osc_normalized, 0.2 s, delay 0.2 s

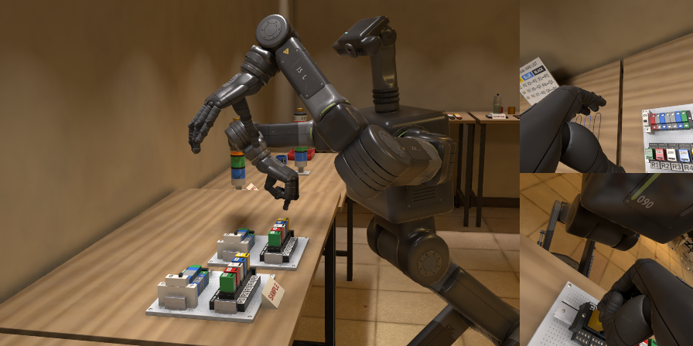R 273 -99 112, 0 0 -100, -89 45 0, 0, tips 23 46 81, 17 50 125, 6 43 75, -10 40 69, -23 38 63. L 486 233 337, 0 0 -100, -100 0 0, 96, tips 15 12 123, 21 -106 124, 4 -106 125, -13 -107 122, -28 -104 102. Base. Camera 688 1307 502, -24 -95 -20, -97 25 -3

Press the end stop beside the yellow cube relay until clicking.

[0.002, -0.002, -0.154, 0.000, 0.000, 0.000, 1.00, 0.000, 0.000, 0.000, 0.000, 0.000, 0.000, 0.000, 0.000, 0.000, 0.000, 0.000, 0.000, 0.000, 0.000, 0.000, 0.000, 0.000, 0.000, 0.000, 0.000, 0.000, -1.00, 0.000, 0.000, 0.000, 0.000, 0.000, 0.000, 0.000, 0.000, 0.000, 0.000, 0.000, 0.000, 0.000, 0.000, 0.000, 0.000, 0.000, 0.000]
